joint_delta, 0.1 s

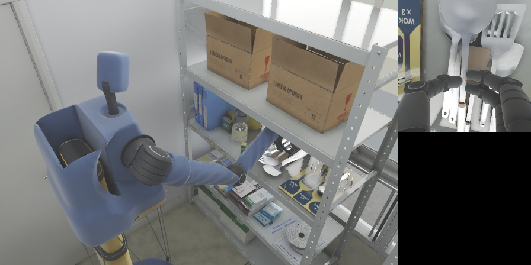R joints 50 2 -14 61 15 -115 -100, 1000 -198 1068, -9 -10 -99, -6 99 -10, 5, tips 0 -16 159, 15 11 161, -15 12 160. Torso joints 931. Base. Camera -280 -1053 2371, 46 64 -62, 80 -60 -3

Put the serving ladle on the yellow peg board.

R488526517530487500492495t500509494i500492495m500493496 B500500500
